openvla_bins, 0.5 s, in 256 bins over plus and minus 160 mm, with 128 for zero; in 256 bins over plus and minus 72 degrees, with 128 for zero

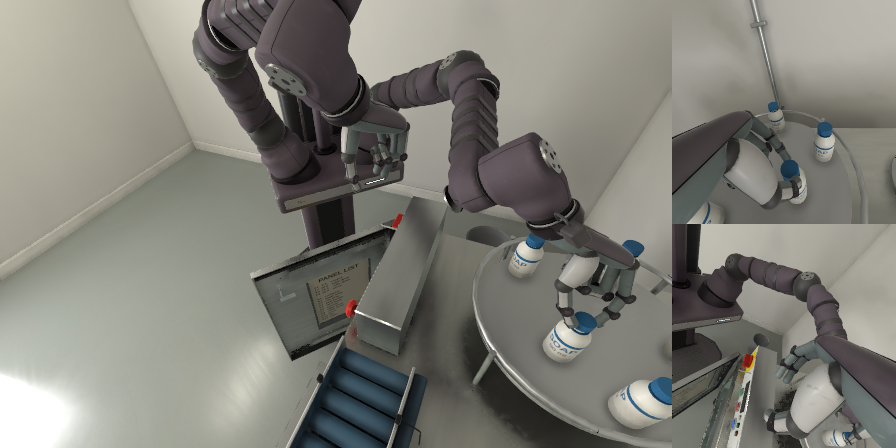R 56 -80 515, 10 71 69, 73 -52 44, 44, tips 15 12 140, 24 71 141, 6 71 141, -9 32 70, -22 31 63. L 364 138 444, 8 94 32, -100 6 8, 11, tips 17 -23 139, 15 -60 141, 7 -37 66, -9 -36 58, -23 -35 52. Camera 1574, -10 -72 -69

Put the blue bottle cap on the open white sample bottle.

128 128 128 128 128 128 99 128 128 128 128 128 128 128 128 128 128 128 128 128 128 128 128 128 128 131 151 149 0 127 131 129 128 126 129 128 128 128 128 128 128 128 128 128
